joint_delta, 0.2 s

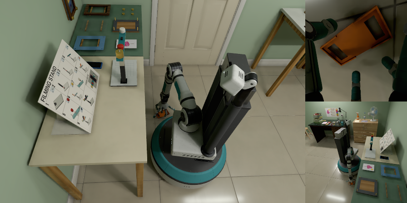R joints 67 69 102 0 9 -8, 233 -409 50, 0 0 -100, 51 -86 0, 100, tips 0 -58 147, 111 -36 131, 34 47 147, -34 47 147, -111 -36 131. Torso joints 139. Base. Camera 281 753 1647, 3 -62 -78, -99 -11 5

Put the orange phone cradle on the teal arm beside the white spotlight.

R500533474500492500491t500505500i502499498m497496500r503496500l498500499 B500500500
